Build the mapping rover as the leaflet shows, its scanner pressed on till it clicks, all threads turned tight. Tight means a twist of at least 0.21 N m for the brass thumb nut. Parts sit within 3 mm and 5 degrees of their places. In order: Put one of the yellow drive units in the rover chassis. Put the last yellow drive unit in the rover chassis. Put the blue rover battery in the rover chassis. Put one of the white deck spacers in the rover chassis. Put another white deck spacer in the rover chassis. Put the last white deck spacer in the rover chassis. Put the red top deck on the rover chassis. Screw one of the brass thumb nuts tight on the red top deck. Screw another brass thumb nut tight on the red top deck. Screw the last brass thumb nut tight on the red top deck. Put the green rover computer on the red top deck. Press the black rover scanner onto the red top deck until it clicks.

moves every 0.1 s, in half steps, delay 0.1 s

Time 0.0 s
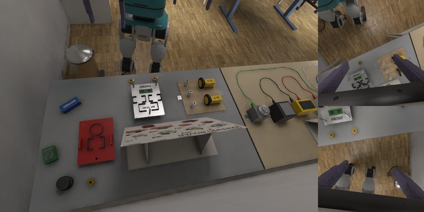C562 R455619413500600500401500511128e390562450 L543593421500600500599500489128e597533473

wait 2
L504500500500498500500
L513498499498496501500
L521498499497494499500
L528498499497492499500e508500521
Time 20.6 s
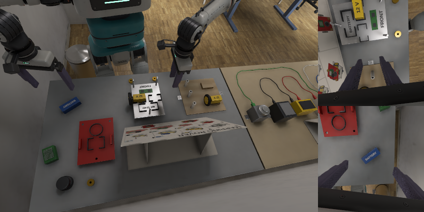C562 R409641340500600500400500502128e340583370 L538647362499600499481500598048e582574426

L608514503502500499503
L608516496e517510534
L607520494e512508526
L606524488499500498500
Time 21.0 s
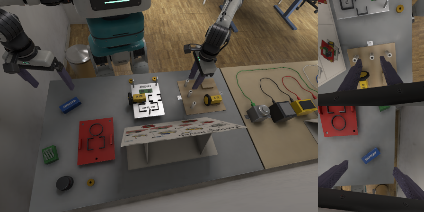C562 R409640340500600500400500502128e340583370 L562650362499600500481499598051e586577434

L604528484499500498503
L600532479
L595538478
L573542480
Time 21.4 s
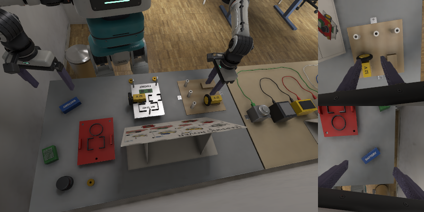C562 R409640340500600500400500502128e340583370 L585657359499600500481500598054e586582433

L547540485
L522524491
hold
hold
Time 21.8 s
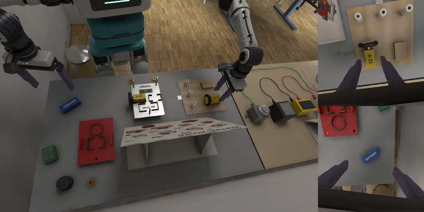C562 R409641340500600500400500502128e340583370 L594663357499600500482500598054e585585430

hold
L501516497
L501532497e497508492
L499540498500502500500e497510492
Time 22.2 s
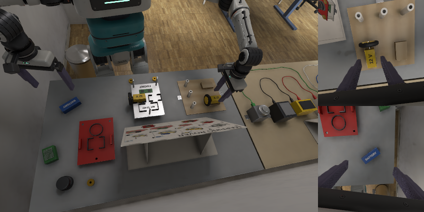C562 R409641340500600500400500502128e340583370 L594666356500600500482500598054e585586430

L499536498e498514494
L500530500e499514498
L500520500e499504498
L500510500e499500498
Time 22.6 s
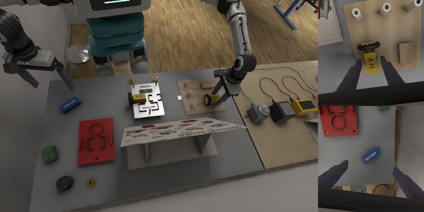C562 R409641340500600500400500502128e340583370 L594673356500600500482500598054e585588429

Le500502500
hold
L500500500500500500460
L498502501500500500460
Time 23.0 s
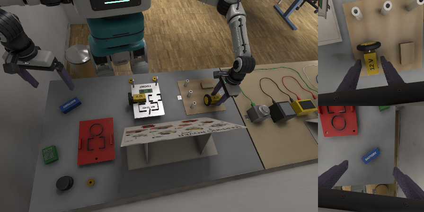C562 R409641340500600500400500502128e340583370 L594674356500600500482500598054e585588429

L500502500500500500460
L500500500500500500460
L500500500500500500470
hold
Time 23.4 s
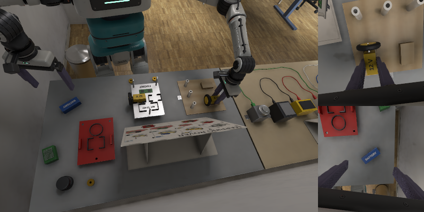C562 R409641340500600500400500502128e340583370 L594674356500600500482500598029e585588429

hold
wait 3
L497474499500502500500
L490448499500510500500
L470432498500532500500
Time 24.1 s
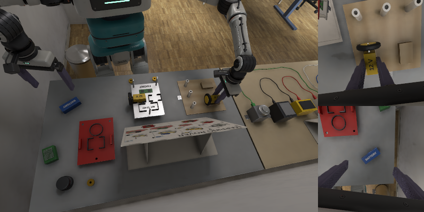C562 R409641340500600500400500502128e340583370 L593668356500600500486500599029e585586430

L450434499500556500500
L437446497500570500500e498472501
L432462498501576502500e496480493
L428474498503578501500e495490492
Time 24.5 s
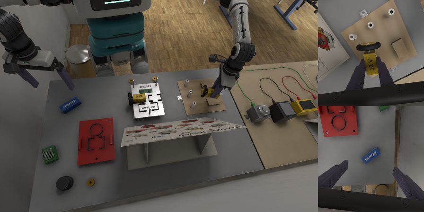C562 R409640340500600500400500502128e340583370 L580657355500600500534500594029e585581430

L428482498500578500500e493490485
L430488497500578500500e493488488
L430490497501578502500
L430492497501578502500
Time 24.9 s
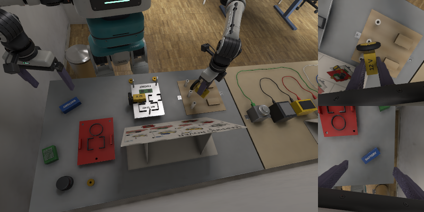C562 R409641340500600500400500502128e340583370 L567654355501600500577500564029e584579428

L428496498500578500500
L428498498500578500500
L430500497501578502500e484498470
L431502496501578502500e482494471
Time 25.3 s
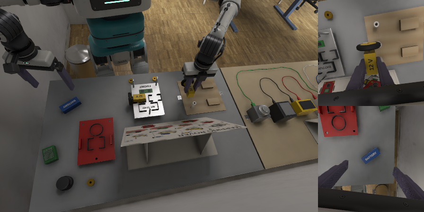C562 R409640340500600500400500502128e340583370 L549653354500600500600500502029e581579422

L430504497500578500500
L428504498500578500500
L430504497500578500500
L430508497500578500500
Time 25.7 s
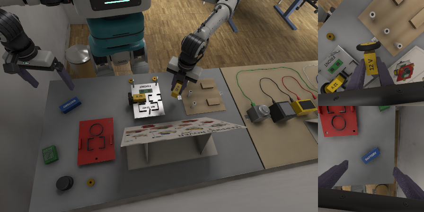C562 R409641340500600500400500502128e340583370 L535654353500600500587500452029e577579417

L430510497498578501500e470502464
L430514497499578503500e472504466
L434516497501574502500e468508464
L444520497500560500500
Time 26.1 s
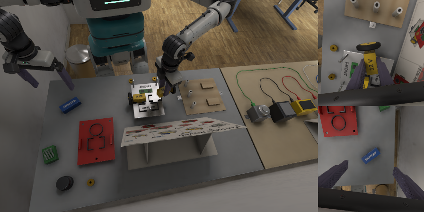C562 R409640340500600500400500502128e340583370 L518657352500600500539500408029e569581407

L460522499500544500500
L478512499498524501500
L494502499498508501500
hold
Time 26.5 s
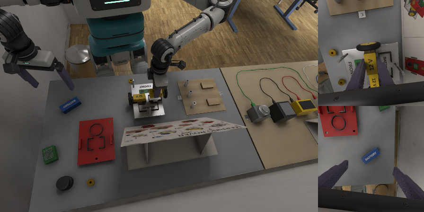C562 R409641340500600500400500502128e340583370 L512661352500600500518500402029e567583404

hold
L501518502
L501534502502498499500
L500530500
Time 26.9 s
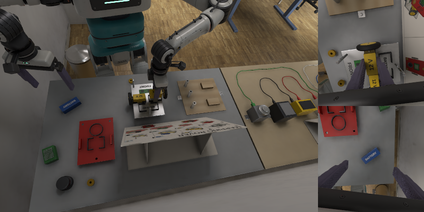C562 R409641340500600500400500502128e340583370 L513664353500600500519500402029e567585404

L499514498
L500506500
L500508500
L500514500
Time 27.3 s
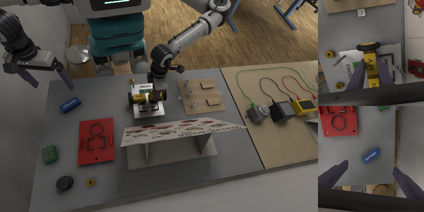C562 R409640340500600500400500502128e340583370 L513667352500600500519500402029e566586403

L500518500
L500510500
hold
hold
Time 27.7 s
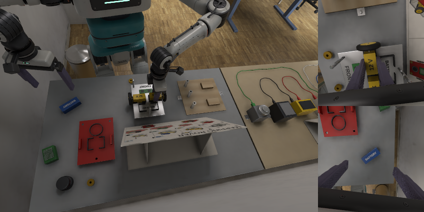C562 R409641340500600500400500502128e340583370 L513669352500600500519500402029e566588403

L500502500500500500512
hold
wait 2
R500502500 L500496500
R500518500500494500500 L500476500
